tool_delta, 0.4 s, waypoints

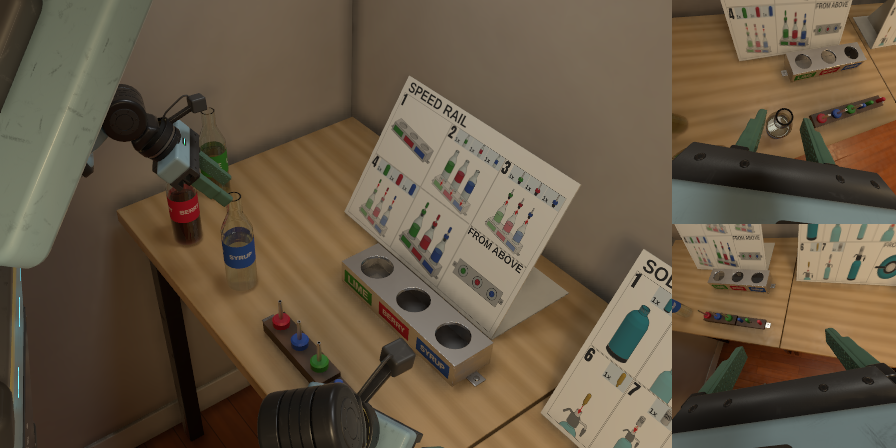R 53 723 520, 36 76 54, 83 0 -55, 110. L -189 814 1066, 65 76 9, 14 0 -99, 48. Base. Camera 1794, 0 64 77, 100 0 0

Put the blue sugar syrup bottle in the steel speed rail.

R500500500 L490501542500500500501 B500500500
